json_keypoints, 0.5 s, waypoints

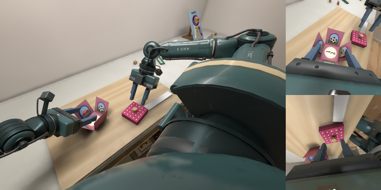R 316 -350 88, -1 50 -86, -100 -4 -1, 46. L 434 -170 88, 13 -81 -57, -99 -16 0, 78. Base. Head -54 45. Camera 78 -66 483, 42 -57 -70, -80 -59 0
{"right": {"points": [317.4, -410.2, 191.7, 349.6, -348.5, 88.5, 283.2, -350.9, 87.8]}, "left": {"points": [418.3, -73.3, 156.7, 385.5, -178.2, 88.1, 481.9, -162.6, 87.7]}, "base": [0.0, 0.0, 0.000], "head": [-0.934, 0.778]}

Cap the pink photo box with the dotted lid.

{"right": {"points": [317.5, -410.1, 191.6, 349.7, -348.4, 88.4, 283.3, -350.8, 87.7]}, "left": {"points": [415.7, -50.9, 148.4, 380.6, -159.4, 84.8, 482.2, -143.0, 84.1]}, "base": [-0.1, -0.1, 0.000]}
